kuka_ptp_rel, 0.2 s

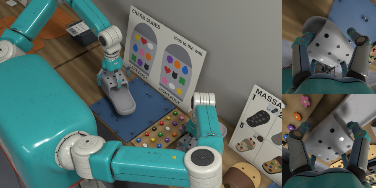R joints 87 78 -86 109 -82 78 -44, 446 -334 57, -1 -1 -100, 5 -100 1, 112, tips 0 -63 123, 63 0 123, 0 63 123, -63 0 123. L joints 117 44 -97 114 -67 68 70, 372 76 115, 0 0 -100, 97 -25 0, 112, tips 0 63 123, 48 0 125, 0 -62 123, -49 0 125. Torso joints 358. Base. Camera -151 -773 1075, 42 54 -73, 78 -62 -1

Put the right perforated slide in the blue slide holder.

R: PTP_REL {A1 -0.01, A2 -0.03, A3 -0.01, A4 -0.07, A5 0.01, A6 0.00, A7 -0.04}
R: GRIP(112.5)
L: PTP_REL {A1 -0.97, A2 -3.21, A3 1.60, A4 -3.83, A5 0.18, A6 1.67, A7 -7.89}
L: GRIP(112.0)
